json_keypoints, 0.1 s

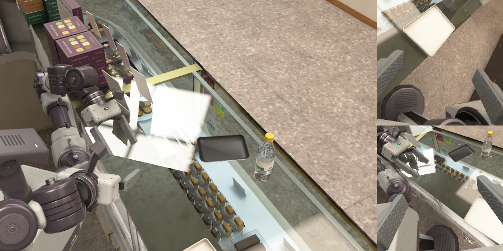R 307 26 542, -5 83 -55, 100 8 2, 104. L 207 262 359, 65 -43 -63, -25 -90 35, 104. Camera 638 -494 1224, -21 70 -68, 96 29 0
{"right": {"points": [313.6, -73.8, 608.2, 245.4, 21.2, 540.5, 369.0, 30.6, 542.8]}, "left": {"points": [128.5, 312.9, 434.7, 191.1, 205.9, 381.1, 222.3, 317.7, 337.6]}}

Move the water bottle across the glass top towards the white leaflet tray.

{"right": {"points": [315.7, -71.1, 608.2, 247.4, 23.8, 540.4, 371.0, 33.3, 542.7]}, "left": {"points": [161.2, 357.3, 423.6, 228.2, 246.5, 385.2, 258.7, 353.3, 330.2]}}
